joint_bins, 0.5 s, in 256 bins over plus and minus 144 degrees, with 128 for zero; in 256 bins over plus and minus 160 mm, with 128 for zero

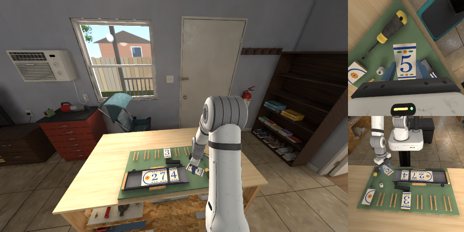R joints 11 27 123 1 30 115, 488 -80 78, 1 1 -100, -80 60 0, 54. Torso joints 531. Camera 13 136 749, 87 -14 -48, -16 -99 0

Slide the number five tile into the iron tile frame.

125 128 128 127 129 78 105 128
